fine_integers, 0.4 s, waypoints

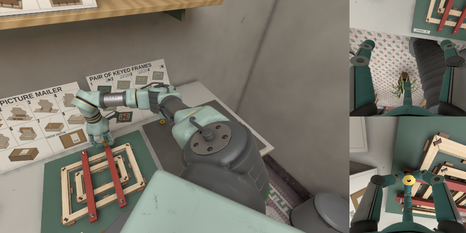R 542 -360 73, 0 0 -100, -61 79 0, 22, tips 0 -17 146, 17 10 147, -18 11 147. L 444 85 345, 0 0 -100, 0 -100 0, 142, tips 0 82 147, 71 -41 147, -71 -41 147. Base. Head -65 44. Camera 62 -76 685, 29 -65 -70, -91 -42 0
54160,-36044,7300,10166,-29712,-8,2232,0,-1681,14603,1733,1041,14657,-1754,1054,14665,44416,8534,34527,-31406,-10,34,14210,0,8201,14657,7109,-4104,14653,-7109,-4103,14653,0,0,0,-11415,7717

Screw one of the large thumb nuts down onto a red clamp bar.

53726,-36169,7318,-6942,-30620,53,772,-100,-125,13814,-247,55,13631,289,-223,13500,44402,8541,34534,-31412,-11,41,14210,0,8201,14656,7110,-4105,14652,-7109,-4103,14653,10,-14,-5,-11410,7718
